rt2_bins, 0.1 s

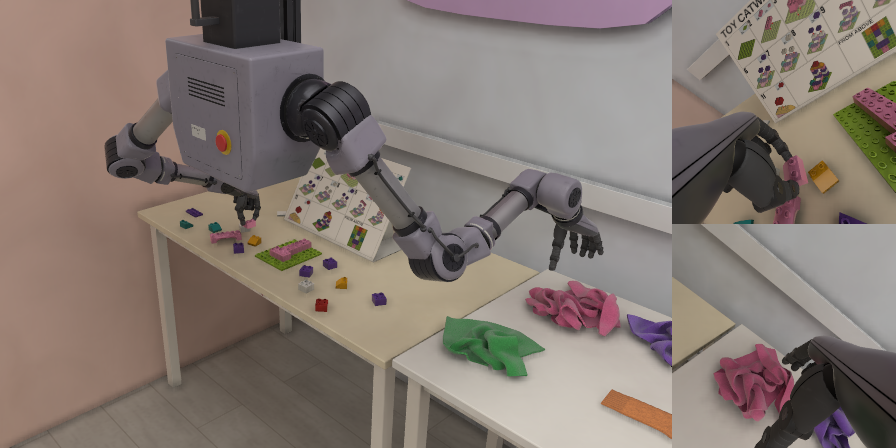R 592 -425 195, 0 0 -100, 100 0 0, 96, tips 15 -12 123, 26 105 124, 5 106 125, -16 106 122, -40 102 103. L 356 515 54, 0 0 -100, -98 -18 0, 14, tips 14 -25 124, 22 -64 125, 5 -45 63, -12 -43 56, -28 -40 51. Base. Camera -765 -1086 910, 62 67 -41, 73 -68 1

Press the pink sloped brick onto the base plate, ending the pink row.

0 128 128 128 128 128 128 0 128 128 128 128 128 128 128 128 128 128 128 128 128 128 128 126 123 128 128 127 143 255 128 128 128 128 128 128 128 128 128 128 128 128 128 128 128 128 128 128
